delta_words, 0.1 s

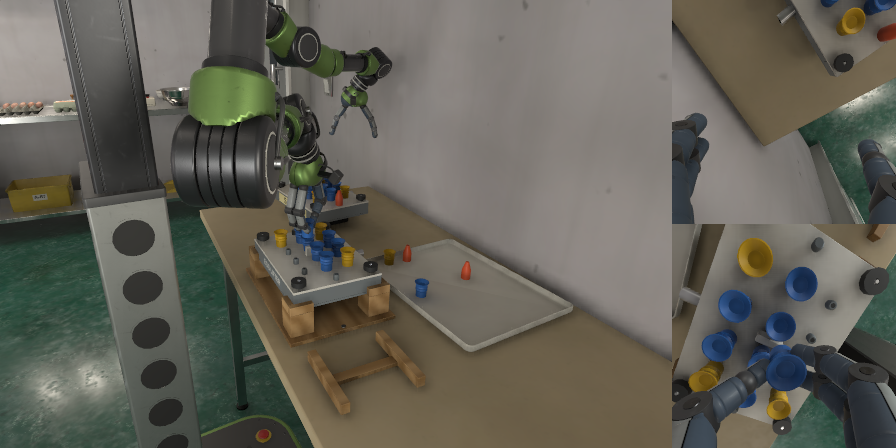R -59 362 866, -3 100 -6, -53 -7 -84, 13, tips 0 -17 143, 12 14 146, -12 13 146. L 62 294 1527, -1 100 0, -98 -1 18, 126, tips 0 75 145, 12 -74 147, -12 -74 147. Base. Camera 535, 0 38 92, 100 -1 0

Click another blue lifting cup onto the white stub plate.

R left 41 down 24 away 13 ccw 7 tipleft 1 close 13t500529485i500476488m500478489 L right 0 B500500500
